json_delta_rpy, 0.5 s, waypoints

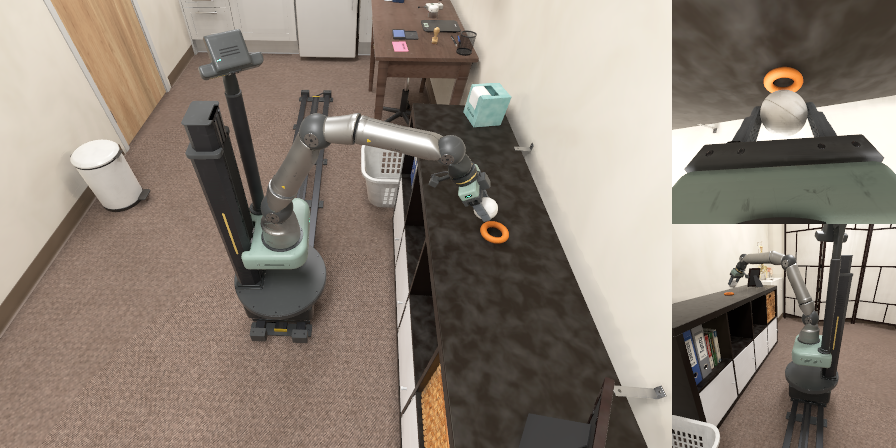R 679 -192 870, 61 -18 -77, 28 96 0, 63. Base. Camera 249 -884 1603, 0 65 -76, 100 0 0

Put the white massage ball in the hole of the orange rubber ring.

{"arm": {"position": {"x": 26.2, "y": -6.6, "z": -17.3}, "rotation": {"roll": 0.0, "pitch": -0.2, "yaw": 0.0}, "grip": 0.48}}
